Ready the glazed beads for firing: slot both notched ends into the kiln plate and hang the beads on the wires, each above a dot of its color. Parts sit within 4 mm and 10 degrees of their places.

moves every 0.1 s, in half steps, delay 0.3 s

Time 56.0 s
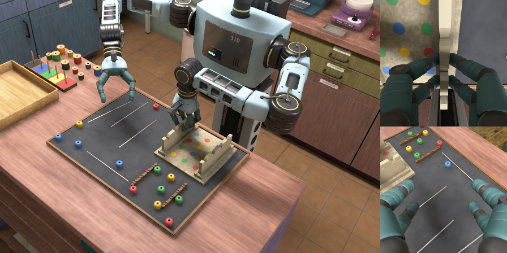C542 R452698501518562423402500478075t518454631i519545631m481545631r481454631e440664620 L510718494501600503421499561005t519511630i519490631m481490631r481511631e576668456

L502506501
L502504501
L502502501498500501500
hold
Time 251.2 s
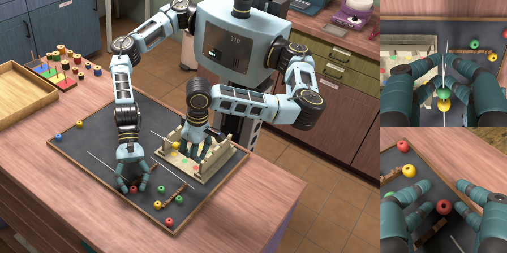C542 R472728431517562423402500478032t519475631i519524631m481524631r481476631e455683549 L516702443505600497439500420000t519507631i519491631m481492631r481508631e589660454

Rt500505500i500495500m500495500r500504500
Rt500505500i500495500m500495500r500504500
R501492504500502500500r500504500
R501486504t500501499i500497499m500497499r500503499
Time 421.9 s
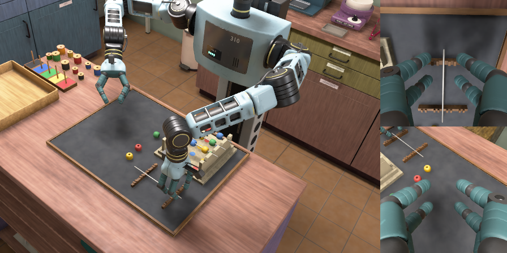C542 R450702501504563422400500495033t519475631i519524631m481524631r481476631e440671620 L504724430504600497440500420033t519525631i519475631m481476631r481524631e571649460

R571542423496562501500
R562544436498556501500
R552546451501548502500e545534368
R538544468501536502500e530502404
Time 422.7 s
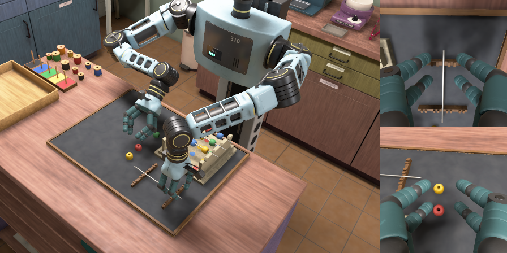C542 R470718477456562435417500556033t519475631i519525631m481524631r481476631e445692570 L504724430504600497440500420033t519525631i519475631m481476631r481524631e571649460

hold
hold
hold
L501504502t500494500i500506500m500506500r500494500
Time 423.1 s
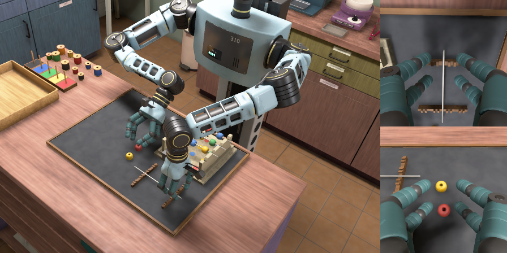C542 R470721476452562438421500561033t519475631i519525631m481524631r481476631e445690567 L504724430504600497440500420033t519525631i519475631m481476631r481524631e571649460

L501510502t500489500m500510500r500490500
R501506502 L501518502t500495500i500506500m500505500r500495500
R501514502e497492497 L501524504500502500500t500495500i500506500m500505500r500495500
R501526502e496486495 L501524504t500499500i500502500m500501500r500498500
R501530502e494480493 L501522504t500495499i500506498m500507498r500493498
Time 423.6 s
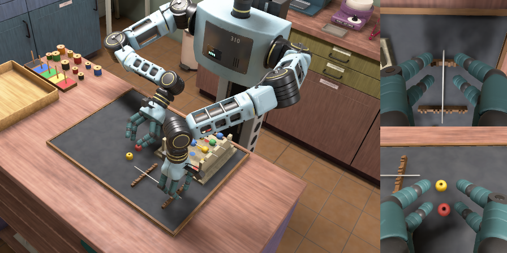C542 R470721476452562438421500561033t519475631i519525631m481524631r481476631e445690567 L504725430504600497440500420021t519517631i519480631m481482631r481518631e570649460

R501528502e496482493 L501516502t500498500i500503500m500502500r500498500
R501520502e498488494 L501512502t500497499i500506498m500504498r500496498
R501510502e499492496 L501506502t500501501i500499501m500499501r500501501
Li500499501
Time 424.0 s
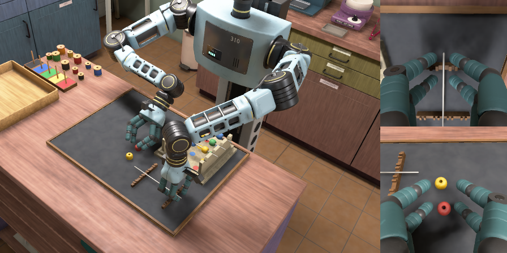C542 R470726476452561437421500561033t519475631i519525631m481524631r481476631e445688566 L504729430504600497439500421013t519514631i519485631m481486630r481514630e570652460

Lm500499501
hold
hold
hold
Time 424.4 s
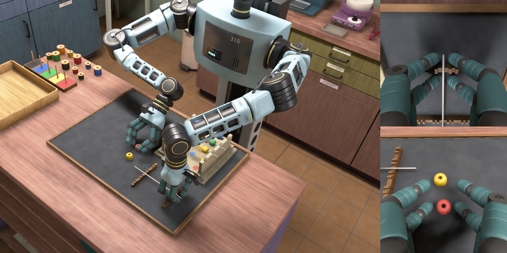C542 R470728476452562438421500561033t519475631i519525631m481524631r481476631e444687566 L504731430504600497439500421012t519514631i519486631m481486631r481514631e569652460

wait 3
Rt500505500i500496500m500496500r500505500 Lt500494500i500506500m500505500r500494500
hold
Rt500505500i500496500m500496500r500505500 Lt500494499i500506499m500505500
Rt500505500i500496500m500496500r500505500 Lt500494499i500506499m500505500r500494499
Ri500496500m500496500 Li500505500m500505500r500495500
Rt500502500i500499500m500499500 Lt500499499i500502499m500501499r500499499
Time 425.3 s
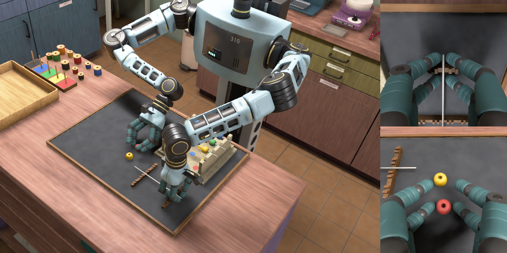C542 R470728476452562438421500561024t519480631i519521631m481520631r481480631e444687566 L504731430504600497439500421002t519509631i519490631m481490631r481509631e569652460

Rt500503499i500495499m500495499r500506498 Lt500497498i500507496m500506497r500494497
Rt500501500i500498500m500498500r500502500 Lt500496498i500508496
R502496501t500499500m500497500 L501496504i500507497
R502490501t500499500r500501500 L501492504
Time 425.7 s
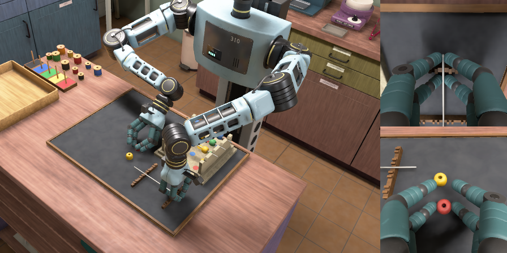C542 R470728476452562438421500561018t519484631i519518631m481519631r481483631e444687566 L504730430504600497439500421000t519508631i519491631m481491631r481508631e569652460

R501482502499502496500m500497500 L503486503
R498474501497504488500m500497500r500502499 L506476507
R496466501494508479500m500496499r500503499 L512464511
R494462500490514467500 L518450520
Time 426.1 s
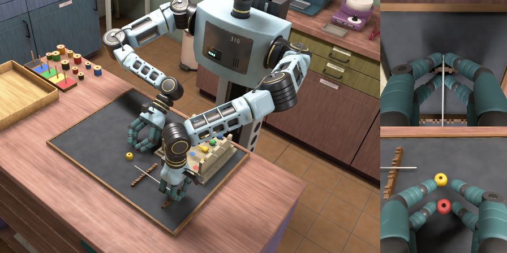C542 R471727476452562438421500561016t519484631i519516631m481518631r481482632e444686566 L504730430504600497439500421000t519508631i519492631m481492631r481507631e569652460

R492460500486518454500 L524438526
R490462501484522444500r500504498 L531430535
R488464503483526436500m500496499 L537426539
R488468503482528432500 L540422543
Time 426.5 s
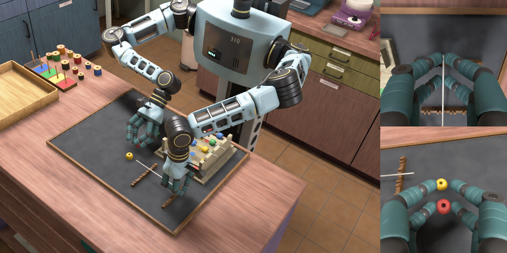C542 R470721476459566438426516566016t519484631i519516631m481517632r481482632e443685569 L506723432504600497439500421000t519508631i519492631m481492631r481507631e574646459

R488470503482528430500r500505499 L539426541
R490472503480528431500 L536432537
R490472503480528433500 L530446531
R492474502480528433500m500495498 L523460522
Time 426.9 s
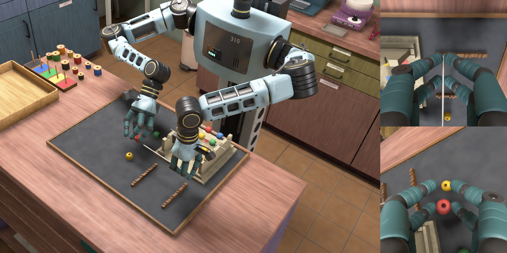C542 R468716476476573436450547572016t519484631i519516631m481517632r481482631e441686576 L512710439503600496439499421000t519508631i519492631m481492631r481507631e583638460

R492476502482526432500 L515474514
R494476502482526430500r500506498
R500478500482526432500
R505480496481526435500
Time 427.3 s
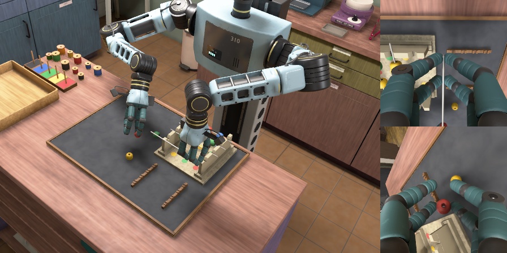C542 R467711476494571430485569571016t519484631i519516631m481517631r481482631e440688583 L516702443504600497439500421000t519508631i519492631m481492631r481507631e588634461

R511486495483524441500
R514490492485520450500m500494498e507516517
R516494491489516462500 L502498501
R518496491492510473500r500506498
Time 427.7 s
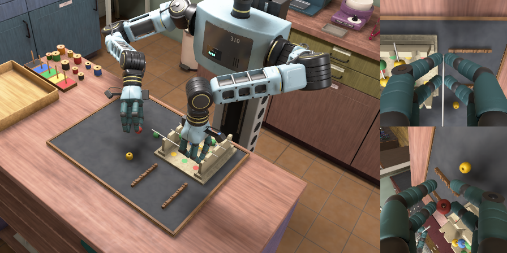C542 R467708476509563423523574563016t519484631i519516631m481517631r481483631e440692589 L516702443504600497439500421000t519508631i519492631m481492631r481507631e588634461

R515498494495506483500r500507498
hold
hold
R502500501m500493498
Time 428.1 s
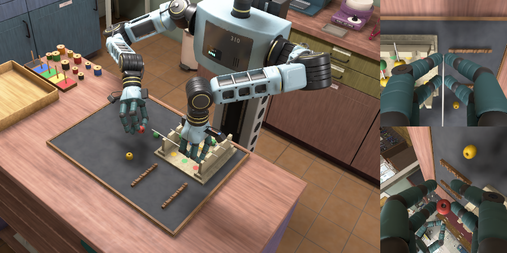C542 R470707474515556419542571557016t519484631i519516631m481517631r481483631e441694590 L516702443504600497439500421000t519508631i519492631m481492631r481507631e588634461

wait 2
Rr500507498
hold
R502504501r500508498
R502508501498502499500
R504512499497502497500m500492498
R504512499496502495500
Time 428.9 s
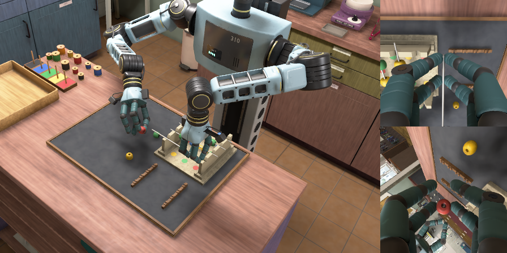C542 R470707474515556418543571556016t519484631i519516631m481517631r481483631e442694590 L516702443504600497439500421000t519508631i519492631m481492631r481507631e588634461

R502510499497500497500
hold
hold
hold
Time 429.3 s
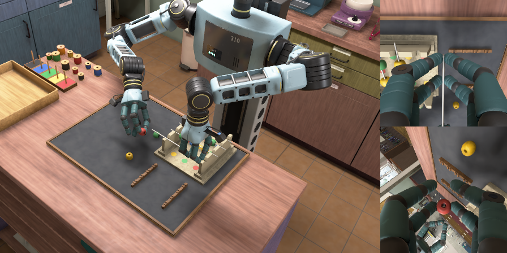C542 R471709473515555418544571555016t519484631i519516631m481517631r481483631e442695591 L516702443504600497439500421000t519508631i519492631m481492631r481507631e588634461

R502498501m500491497
Rr500508497
R503496503
R505492503
R508484506501500502500
R512476507503500503500r500509497
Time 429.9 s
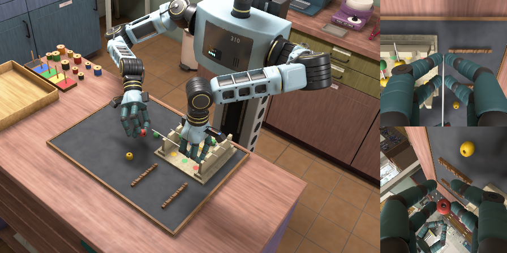C542 R471710473516554417545571555016t519484631i519516631m481517631r481483631e442696591 L516702443504600497439500421000t519508631i519492631m481492631r481507631e588634461

R517472508
R519472507503500503500
R520478503m500490496
R520484496
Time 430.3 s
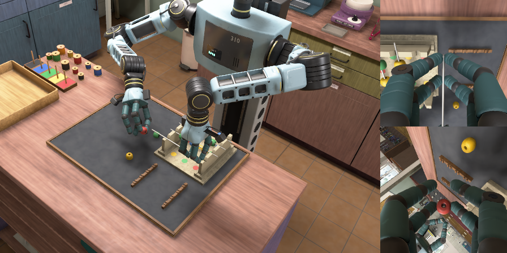C542 R472707474515555418544571555016t519484631i519516631m481517631r481483631e442695590 L516702443504600497439500421000t519508631i519492631m481492631r481507631e588634461

R522490491501500502500
R521496487
R525498484
R530498481
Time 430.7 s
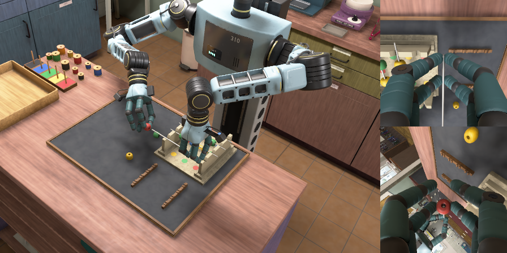C542 R475704474515556418543571556016t519484631i519516631m481517631r481483631e442695588 L516702443504600497439500421000t519508631i519492631m481492631r481507631e588634461

R536498475
R547498468
R555500461r500510496
R560500457
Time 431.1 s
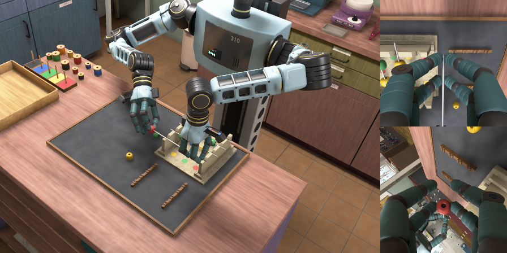C542 R480704470514556418543571556016t519484631i519516631m481517631r481483631e444696582 L516702443504600497439500421000t519508631i519492631m481492631r481507631e588634461

R562498455m500490497
R562498455e528504433
R562498455
R562500457
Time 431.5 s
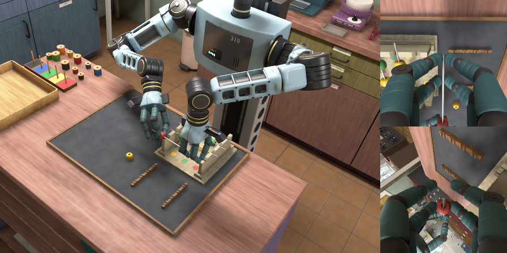C542 R489704463514556419543571556016t519484631i519516631m481517631r481483631e448698572 L516702443504600497439500421000t519508631i519492631m481492631r481507631e588634461

R559500460
R552498464
R540498474
R528498481
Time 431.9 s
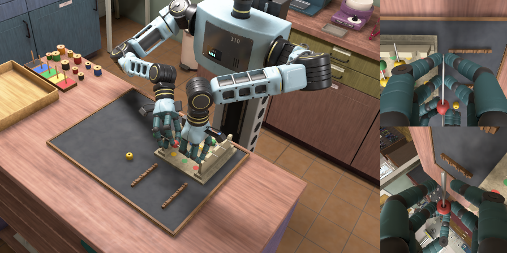C542 R498704456514556419543571556016t519484631i519516631m481517631r481483631e452699564 L516702443504600497439500421000t519508631i519492631m481492631r481507631e588634461

R516498491m500489496
hold
hold
hold
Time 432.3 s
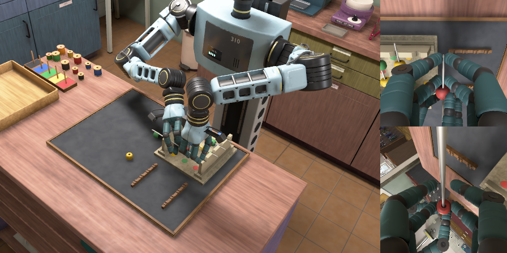C542 R505704451514556419543571556016t519484631i519516631m481517631r481483631e457699556 L517702443504600497439500421000t519508631i519492631m481492631r481507631e588634461

hold
hold
Rt500492501i500508501m500498498r500501498
R501500502499500498500t500492500i500508500m500499498r500500498
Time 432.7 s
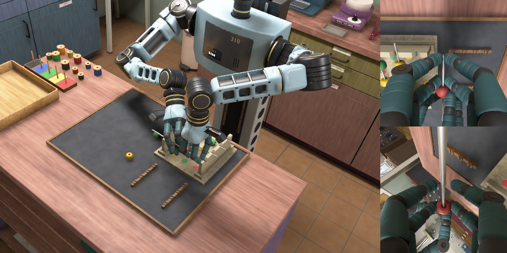C542 R505704451514556418543571556016t519484631i519516631m481517631r481483631e458699556 L517702443504600497439500421000t519508631i519492631m481492631r481507631e589634461

Ri500507500m500500498r500499498
R499498504m500501499r500498499
R498494509m500502499
R497490518501500502500m500503500r500497500 Lr500496498
R491482532m500505501r500496501
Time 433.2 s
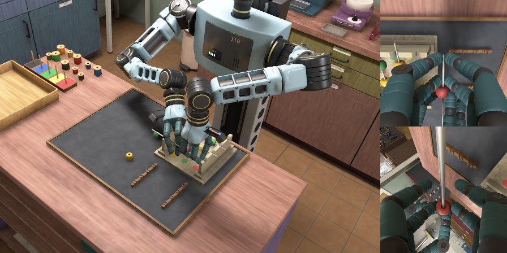C542 R505704451515556418543571556031t519476631i519524631m481518630r481481630e458699556 L517702443504600497439500421000t519508631i519492631m481492631r481507631e589634461

R482476545m500505502r500496502
R467472560
R454474570
R438476579
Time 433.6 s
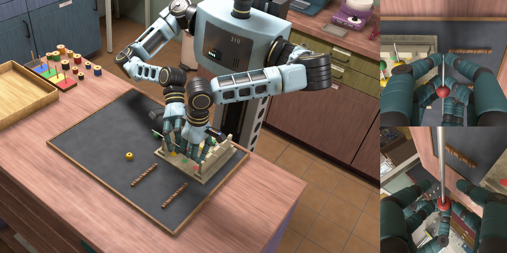C542 R504702454514556418543571556032t519476631i519524631m481521630r481478630e455699558 L517702443504600497439500421000t519508631i519492631m481492631r481508631e589634461

R429480584
R424480583e450476598
R426482580502496501500
R434482572504488507500
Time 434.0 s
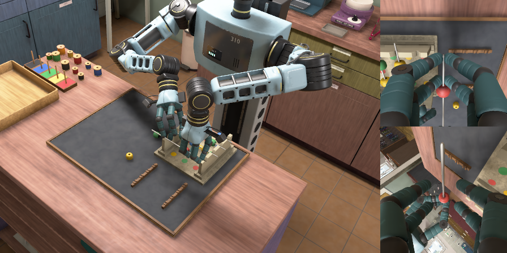C542 R498698463514556418543571556032t519476631i519524631m481524631r481476631e450698566 L517702443504600497439500421000t519508631i519492631m481492631r481508631e589634461

R447484559508480512500
R462484542512466519500
R477484528518456526500
R489482514522446531500
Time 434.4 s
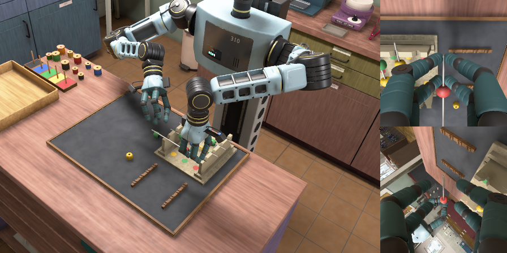C542 R485695476515557419541571557032t519476631i519524631m481524631r481476631e442694582 L516702443504600497439500421000t519508631i519492631m481492631r481508631e588634461

R496484507523442535500
R502484506523440535500
R504484505521440537500
R508484506521440537500
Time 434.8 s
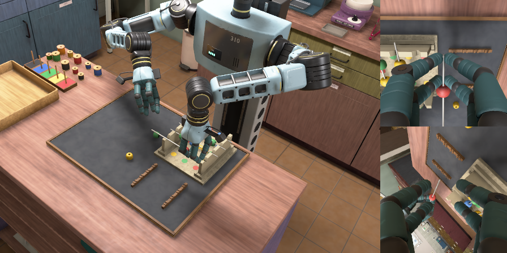C542 R480693482524566429517569570032t519476631i519524631m481524631r481476631e439687586 L516702443504600497439500421000t519508631i519492631m481492631r481508631e588634461

R507486504521440537500
R510488505523440537500
R510488505523440535500
R510488505523440537500
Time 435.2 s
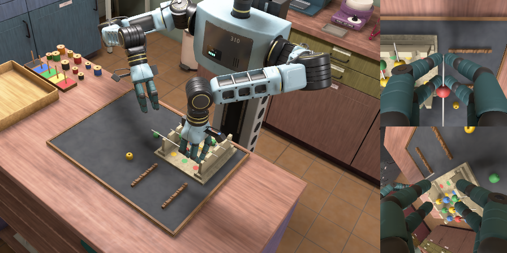C542 R480691483530580448477559578032t519476631i519524631m481524631r481476631e439681576 L516702443504600497439500421000t519508631i519492631m481492631r481508631e588634461

R512488507523440537500
R514490506521440537500e525436443
R515492508521440536500e524420455 Le494496502
R513494509521440536500e523408466
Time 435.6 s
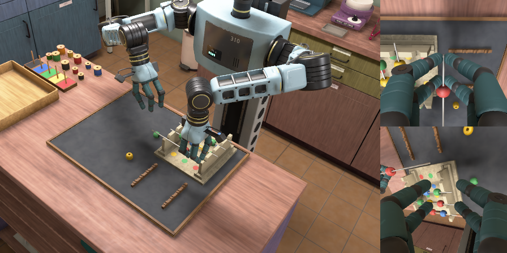C542 R482689485525593473436537567032t519476631i519524631m481524631r481476631e443671562 L516702443504600497439500421000t519508631i519492631m481492631r481508631e588634461

R514498511518440534500e526416469
R514510511514438527500e522444477
R513522509510436520500e518470482
R511538509503432512500e506498492
